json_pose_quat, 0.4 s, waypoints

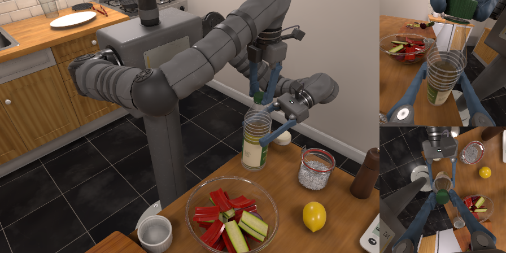R 424 81 275, 0 0 -100, 99 -15 0, 35. L 423 77 142, -25 -91 -34, -97 26 1, 75. Camera 845 -486 728, -62 46 -63, 63 77 -6
{"right": {"position": [0.424, 0.081, 0.275], "rotation": [0.000, -0.759, -0.651, -0.001], "gripper": 0.035}, "left": {"position": [0.423, 0.077, 0.142], "rotation": [0.458, 0.500, -0.648, 0.347], "gripper": 0.075}}

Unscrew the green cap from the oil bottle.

{"right": {"position": [0.424, 0.081, 0.276], "rotation": [0.000, -0.759, -0.651, -0.002], "gripper": 0.027}, "left": {"rotation": [0.456, 0.498, -0.650, 0.348], "gripper": 0.073}}
